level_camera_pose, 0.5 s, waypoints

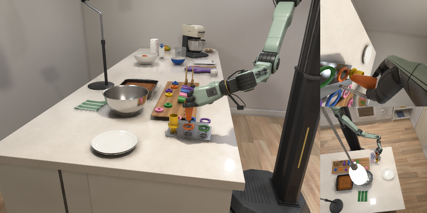R 135 419 1052, -47 51 72, -84 0 -55, 21, tips 20 28 149, 20 83 150, 8 54 76, -14 51 67. Base. Camera 588, 0 38 92, 100 0 0
R534605513453551572416500445021t500500500i500500500m500500500r500500500 B500500500

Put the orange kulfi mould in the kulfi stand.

R534610513453551572417500445005t501512497i502488497
